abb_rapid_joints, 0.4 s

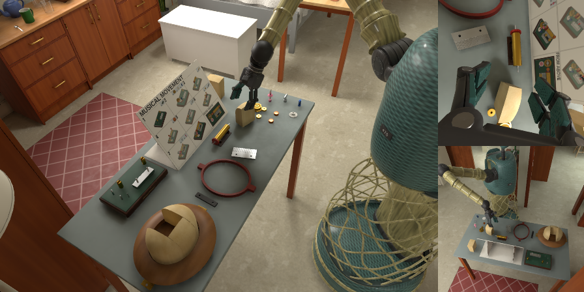R joints 169 60 -6 132 -96 -37 22, 585 -422 962, 40 9 -91, 47 -87 12, 77. Torso joints 635. Camera 841 638 1838, -9 -68 -72, -98 20 -7
MoveAbsJ [168.7,59.8,-6.3,131.8,-96.1,-36.5,22.3], vmax, fine, tool0;
g_MoveTo 76.8;
Set_torso [634.8];

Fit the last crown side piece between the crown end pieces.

MoveAbsJ [167.7,48.1,-13.2,131.7,-90.9,-22.7,21.3], vmax, fine, tool0;
